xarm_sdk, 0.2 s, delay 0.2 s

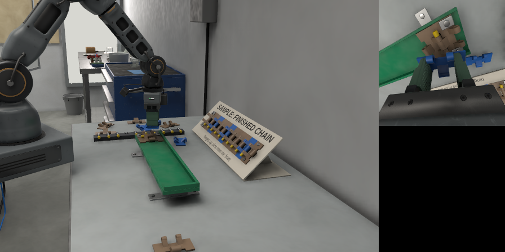R 469 -125 120, 0 0 -100, 71 71 0, 41. Base. Camera -300 -1019 459, 70 65 -29, 69 -72 2
arm.set_servo_cartesian([469.4, -124.8, 119.7, 179.9, -0.2, 135.1])
arm.set_gripper_position(375)
base.move(0.0, 0.0, 0.0)

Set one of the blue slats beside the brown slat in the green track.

arm.set_servo_cartesian([441.4, -158.9, 104.0, 180.2, 0.0, 86.6])
arm.set_gripper_position(288)
